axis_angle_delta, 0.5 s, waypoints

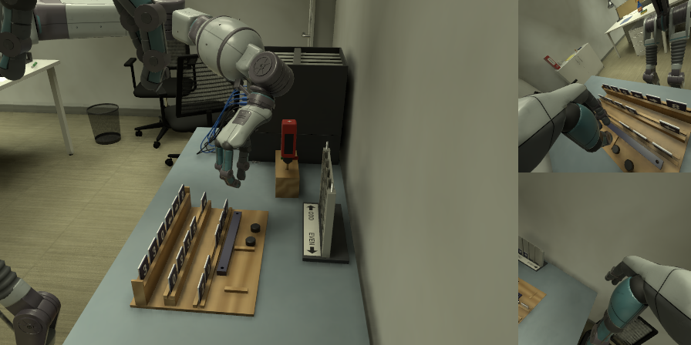R 605 -339 1339, 0 0 -100, 100 0 0, 119, tips 21 -14 152, 30 130 154, 6 130 155. L 681 131 965, 1 -2 -100, 52 85 -2, 14, tips 21 -41 154, 30 -75 154, 6 -76 155. Base. Camera 808 -720 1433, -7 88 -47, 100 8 0

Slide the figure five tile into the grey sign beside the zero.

right position: 0.0 0.0 0.1; thumb: 0.0 0.0 0.0
left position: -6.0 -1.9 -2.8; rotation: 0.04 0.00 -1.00 33.4; gripper: 1.4; thumb: 0.0 0.0 0.0; index: 0.0 0.0 0.0; middle: 0.0 0.0 0.0
base: 0.0 0.0 0.0
